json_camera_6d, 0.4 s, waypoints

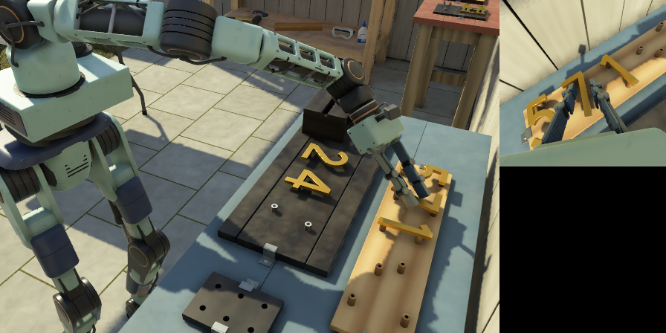R 341 54 920, 50 86 -7, -75 40 -52, 32. Base. Camera 633, 0 -80 -60
{"arm": {"position": [0.341, 0.054, 0.920], "rotation": [0.423, -0.320, -0.848, -0.753, 0.397, -0.525], "gripper": 0.032}, "base": [0.000, 0.000, 0.000]}

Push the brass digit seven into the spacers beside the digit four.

{"arm": {"position": [0.341, 0.054, 0.920], "rotation": [0.429, -0.327, -0.842, -0.745, 0.399, -0.534], "gripper": 0.000}, "base": [0.000, 0.000, 0.000]}
